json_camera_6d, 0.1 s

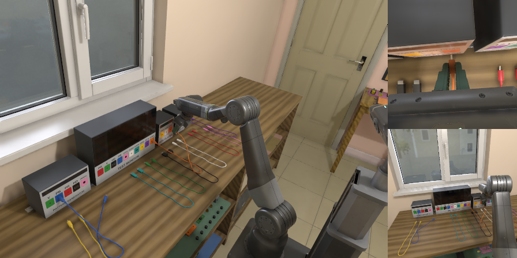R -101 8 1475, -45 62 65, 56 -37 74, 10. Base. Camera 851, 11 -85 -52
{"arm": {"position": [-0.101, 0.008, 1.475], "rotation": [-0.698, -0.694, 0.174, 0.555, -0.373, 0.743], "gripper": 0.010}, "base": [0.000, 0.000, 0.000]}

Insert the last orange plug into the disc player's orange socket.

{"arm": {"position": [-0.102, 0.007, 1.476], "rotation": [-0.698, -0.695, 0.173, 0.555, -0.373, 0.743], "gripper": 0.000}, "base": [0.000, 0.000, 0.000]}
